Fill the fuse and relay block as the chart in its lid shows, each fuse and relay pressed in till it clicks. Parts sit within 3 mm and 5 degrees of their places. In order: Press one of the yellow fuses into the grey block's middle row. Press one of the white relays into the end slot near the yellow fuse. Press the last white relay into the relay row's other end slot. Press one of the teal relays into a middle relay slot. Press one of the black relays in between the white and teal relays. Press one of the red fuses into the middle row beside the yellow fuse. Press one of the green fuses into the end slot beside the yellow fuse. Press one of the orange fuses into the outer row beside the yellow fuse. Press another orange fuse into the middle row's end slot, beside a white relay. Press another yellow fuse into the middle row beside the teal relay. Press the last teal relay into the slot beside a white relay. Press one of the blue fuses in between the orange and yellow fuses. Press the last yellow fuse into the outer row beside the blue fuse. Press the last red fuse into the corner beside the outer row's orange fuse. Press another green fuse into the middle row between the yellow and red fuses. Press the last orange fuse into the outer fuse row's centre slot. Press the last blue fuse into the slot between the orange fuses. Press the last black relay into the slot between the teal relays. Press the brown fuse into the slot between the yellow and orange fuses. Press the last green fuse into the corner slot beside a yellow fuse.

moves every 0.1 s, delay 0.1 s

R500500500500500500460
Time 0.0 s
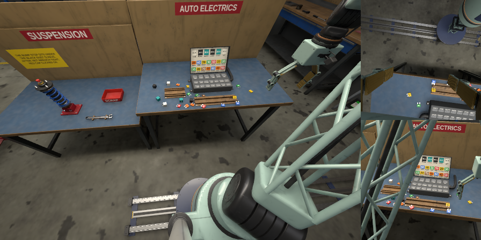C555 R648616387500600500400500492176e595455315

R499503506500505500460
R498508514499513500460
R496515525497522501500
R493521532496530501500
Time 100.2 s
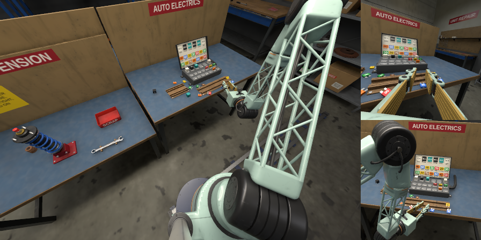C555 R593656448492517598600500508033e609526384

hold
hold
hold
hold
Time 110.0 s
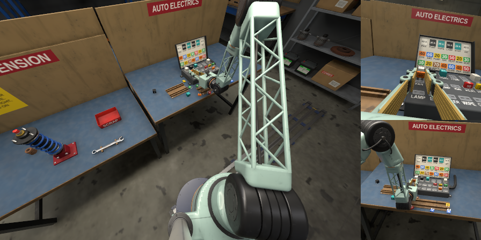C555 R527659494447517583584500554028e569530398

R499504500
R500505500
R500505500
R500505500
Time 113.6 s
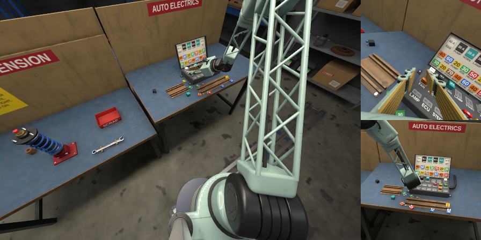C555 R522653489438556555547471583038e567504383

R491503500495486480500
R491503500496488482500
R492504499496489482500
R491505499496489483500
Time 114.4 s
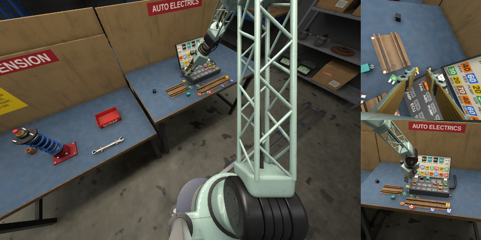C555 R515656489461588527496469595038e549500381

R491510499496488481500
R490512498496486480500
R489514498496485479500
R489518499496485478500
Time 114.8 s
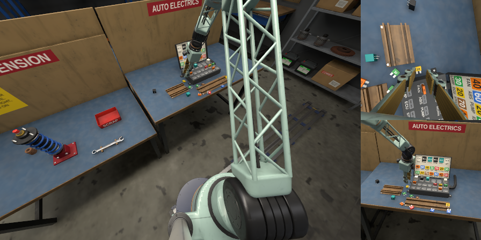C555 R512659489480597516471479593038e537504384

R490522499496486478500
R492523499497488481500
R494525499498491486500
R497520498499495492500
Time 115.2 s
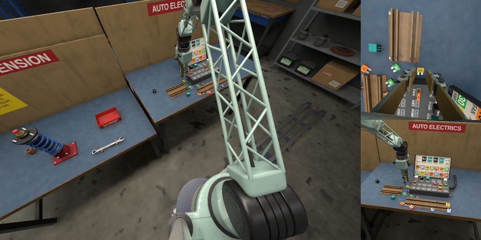C555 R508667489506599509448495586038e522514388

R498511498
hold
hold
hold
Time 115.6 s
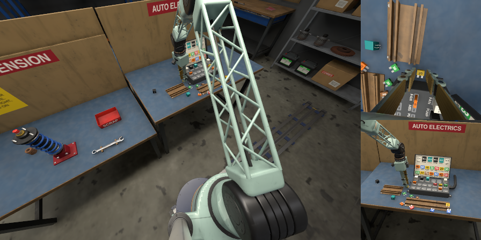C555 R507672489513599509445500583038e517518390

R501505500
R501509500
R500511500
R500507499
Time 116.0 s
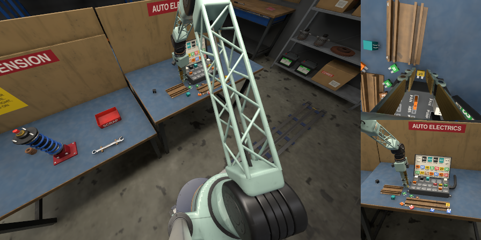C555 R507674489512599508445500583038e517519390

R500504500
hold
R500500500
hold
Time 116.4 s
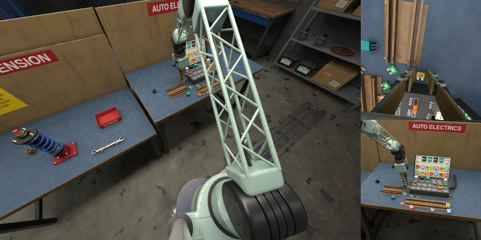C555 R507676489512599508445500583038e517521391

R500500500500500500480
hold
hold
hold
hold
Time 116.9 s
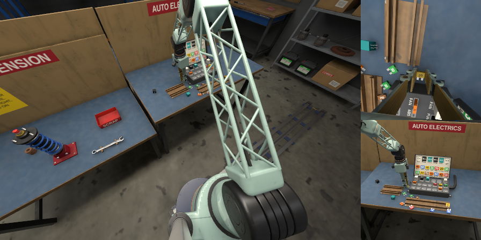C555 R507676489512599508445500583028e517521391

hold
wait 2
R500497500
R500492500
R500481500
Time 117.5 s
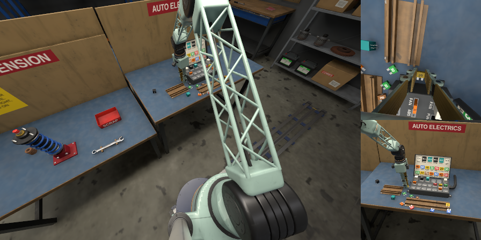C555 R507676489512599508445500583028e517520391

R501471500500501501500
R503458501500503503500
R505449502500505506500
R508442504501507510500
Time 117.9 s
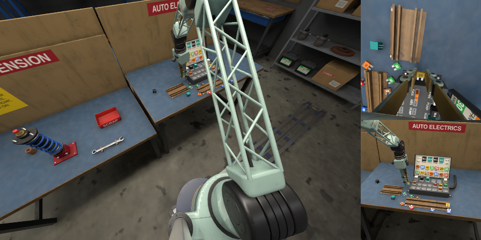C555 R507664489511599509446498584028e519513387

R511441505502510515500
R515445507503513519500
R518450508503515523500
R519459509504517525500
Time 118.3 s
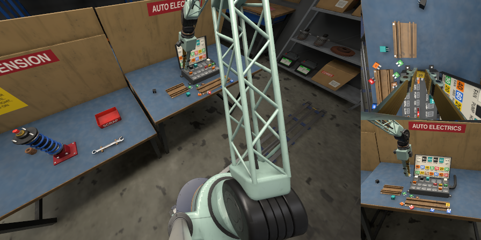C555 R512640491495599513460486591028e531498379

R520467509504517526500
R519475509505517525500
R519480509505517525500
R519485509505516524500
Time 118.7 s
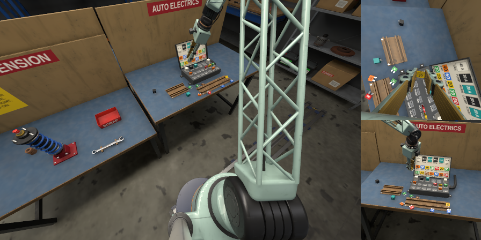C555 R519625495467591524491471595028e548489372

R519490509505515523500
R517495509505515522500
R517497508505515522500
R517501508504515521500
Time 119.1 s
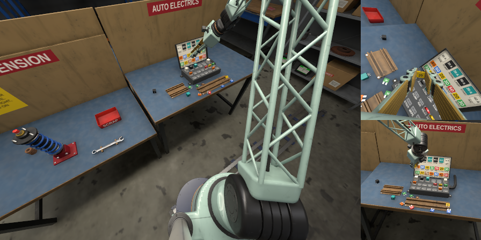C555 R527620498447575540523467592028e562487370

R518505508504515521500
R518510508505515521500
R519513509505516522500
R519520509505517523500
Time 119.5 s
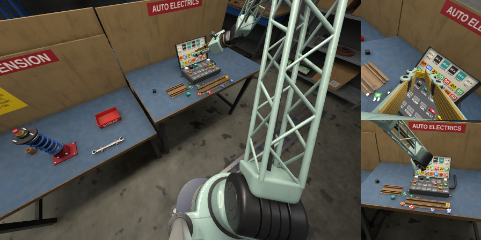C555 R534622501439555557551473582028e571491372

R519529509505517523500
R519541509506517522500
R518551508506515520500
R514555506505512516500
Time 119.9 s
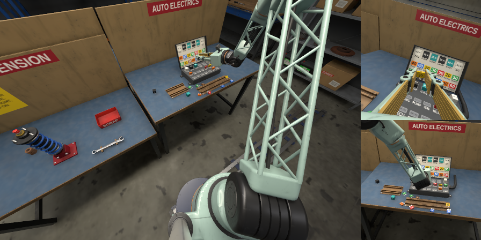C555 R542633505440531574575489565028e579506382

R509555504503508511500
R504547501501505506500
R501536500
R499520500500501500500
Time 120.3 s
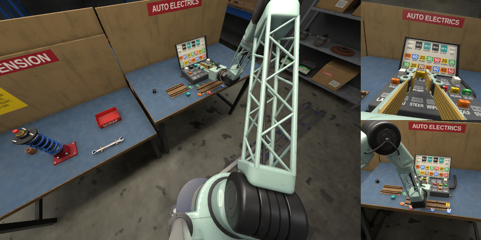C555 R546654507446517582583500555028e583530395

hold
hold
hold
R500502500
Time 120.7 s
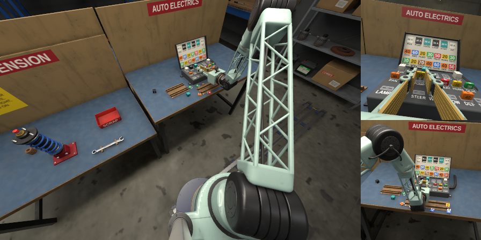C555 R546659507447517583584500554028e582534397

R500504501
R500505501
R500505500
R500505499500501500500
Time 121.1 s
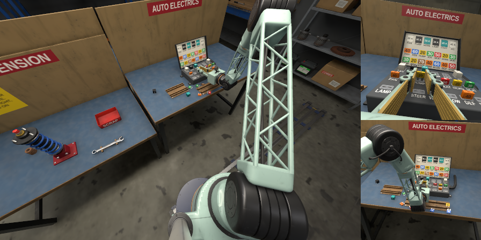C555 R546661507446517583584500554028e583535397

R500506500
R500505500
hold
hold
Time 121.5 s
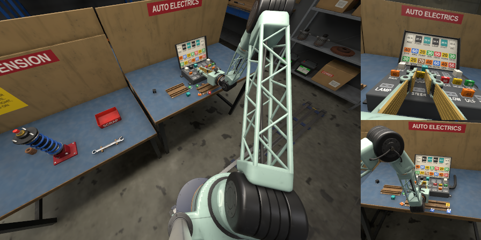C555 R546662507447516583584500554028e582537398

R500507500
R500510500498500499500
R500513501
R500516501497500498500
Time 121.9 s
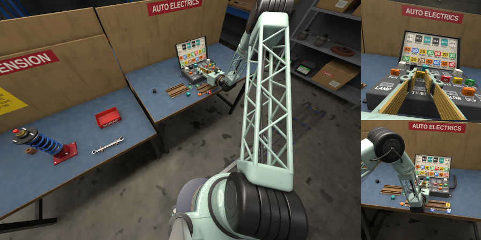C555 R546663507447516583584500554028e583538399

R500517501
R500512500
R500506500497500499500
R500501500499500500500
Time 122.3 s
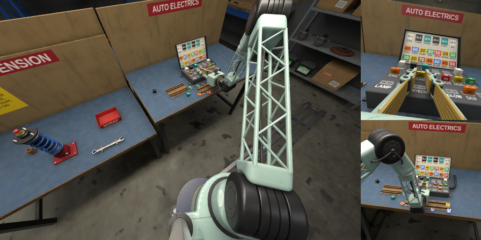C555 R546664507447516583584500554028e583539399

R500500500
R500499500
hold
hold
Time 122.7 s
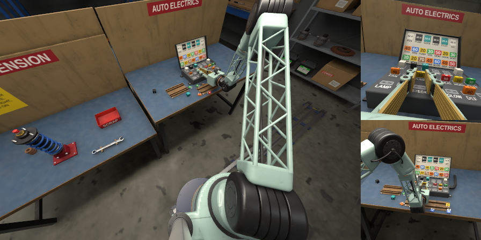C555 R546664507447517583584500554028e583538399

R500499500500500500510
R500499500500500500505
hold
hold
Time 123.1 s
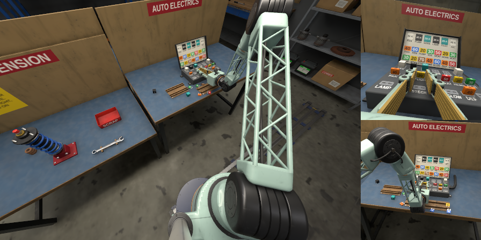C555 R546664507447517583584500554033e582538399

R502500497
R505497493
R505493486499500500500
R500489480496501499500
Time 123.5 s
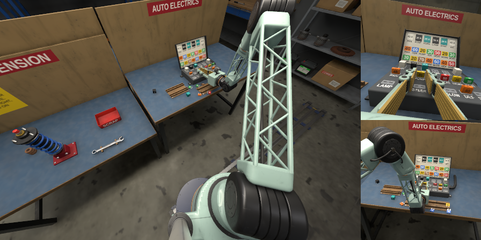C555 R548663505447517583584500554033e583537398

R492490470493502497500
R484492460490503496500
R479496451488503495504
R476499446487502493500
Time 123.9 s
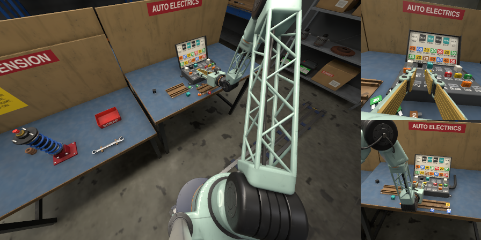C555 R544659491452528583587502550033e580524393

R474503445487501492500
R472505445486500493500
R472507445486500493500
R472508445487499492500
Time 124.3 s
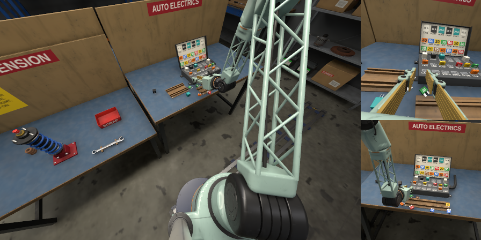C555 R533660467458546578588502547037e568506384

R473510447487498492500
R474511451488497492500
R478511459489497494500
R483513469491498495500
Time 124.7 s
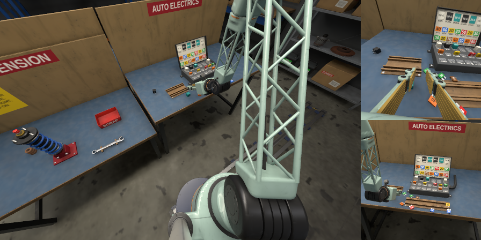C555 R522664446463562569588500548037e555495377

R491511481494498497500
R495506492
R499502498498499500500
hold
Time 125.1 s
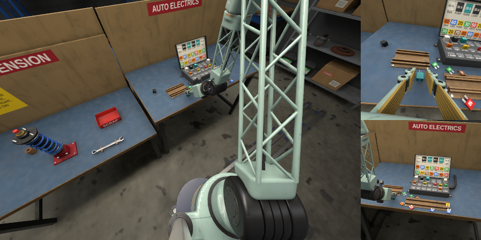C555 R518667439464567564587500549037e549493375

R500500500499500500500
R500505501499499500500
R500513501500497500500
R500519501500496500500
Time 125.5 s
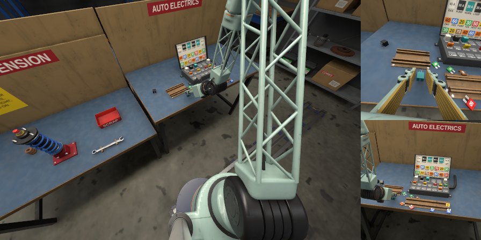C555 R518669440463568563586500550037e549493376

R500518501
R500512499
R500505499
hold
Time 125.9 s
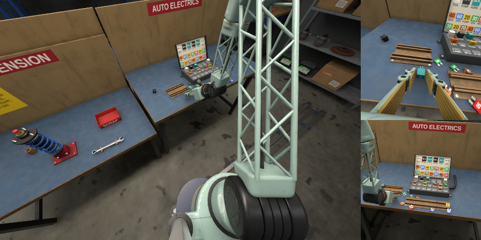C555 R519675439461568562585500553037e551499381

hold
R500501500500500500480
hold
hold
hold
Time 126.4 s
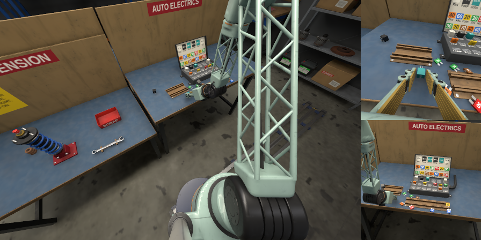C555 R518675439461568562585500553036e551500381

hold
hold
hold
hold
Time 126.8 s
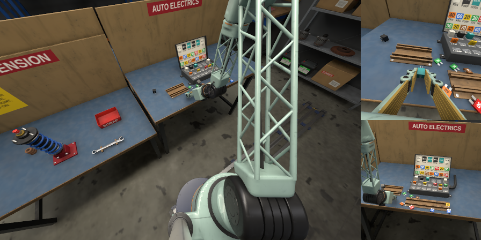C555 R518675439461568562585500553026e551500381

R500496500
R500492501
R502485506501498501500
R504479513502496503500
R507475522503492506500
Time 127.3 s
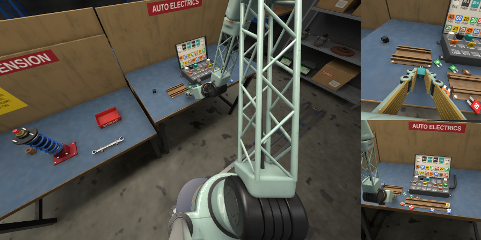C555 R519672440461568562585500553026e552497379

R510475529504488508500
R512477534505484507500
R513478536506482505500
R514481536505481502500
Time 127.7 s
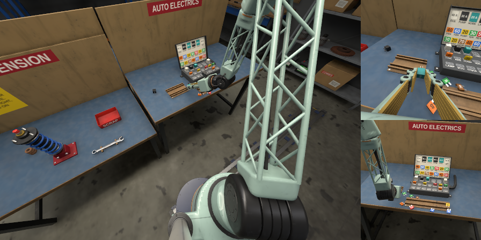C555 R522662452446561558575503566026e564495376

R514483536505480500500
R513485535505480496500
R513486536505480493500
R513487536505480489500
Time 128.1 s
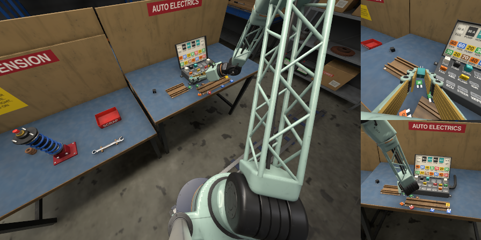C555 R528654467431559543552499586026e575499378

R513488535505481486500
R512489535505482483500
R512489535505483481500
R512491536505484478500
